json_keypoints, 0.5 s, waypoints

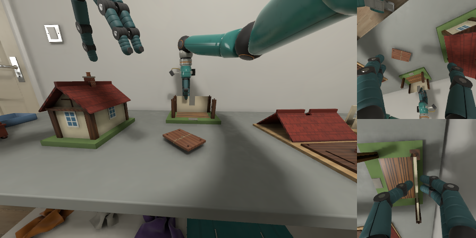R 575 -552 102, 1 -6 -100, 65 -76 5, 14, tips 0 -16 145, 12 15 146, -12 15 147. L 441 -160 238, 4 -25 -97, 99 17 0, 126, tips 0 75 145, 12 -74 147, -12 -74 147. Base. Head -46 18. Camera 159 -67 182, 66 -68 -31, -72 -70 0
{"right": {"points": [573.2, -545.2, 221.8, 563.7, -539.5, 101.1, 585.6, -565.1, 102.9], "thumb": [0.0, -15.9, 145.3], "index": [11.5, 14.9, 146.3], "middle": [-11.5, 14.9, 146.7]}, "left": {"points": [435.4, -129.9, 354.3, 512.8, -147.7, 238.5, 368.7, -172.1, 238.0], "thumb": [0.0, 75.1, 145.4], "index": [11.5, -74.0, 146.6], "middle": [-11.5, -74.0, 146.6]}, "base": [0.0, 0.0, 0.000], "head": [-0.800, 0.314]}

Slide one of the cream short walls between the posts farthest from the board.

{"right": {"points": [550.9, -565.4, 261.7, 542.1, -560.5, 141.0, 564.2, -585.9, 143.1], "thumb": [0.0, -16.3, 145.3], "index": [11.5, 15.1, 146.3], "middle": [-11.5, 15.1, 146.7]}, "left": {"points": [434.6, -129.4, 355.0, 512.0, -147.2, 239.1, 368.0, -171.5, 238.7]}, "base": [-0.2, 0.0, 0.000]}
